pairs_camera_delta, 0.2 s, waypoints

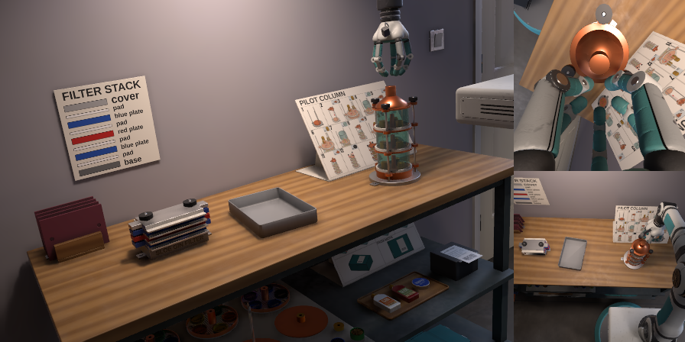R 418 -309 1504, 9 97 21, -22 -19 96, 34, tips 0 -25 146, 24 -8 147, 15 20 146, -14 21 146, -24 -8 147. Base. Camera 515, -12 -95 -28

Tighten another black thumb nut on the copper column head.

position x=+11 y=+5 z=-4 rotation rx=-1.2 ry=-24.6 rz=-4.5 grip=-1 thumb thumb_x=+0 thumb_y=+0 thumb_z=+0 index index_x=+0 index_y=+0 index_z=+0 middle middle_x=-1 middle_y=+1 middle_z=-1 ring ring_x=+1 ring_y=+0 ring_z=+0 little little_x=-1 little_y=+0 little_z=-1 | base forward=+0 left=+0 turn_left=+0.0
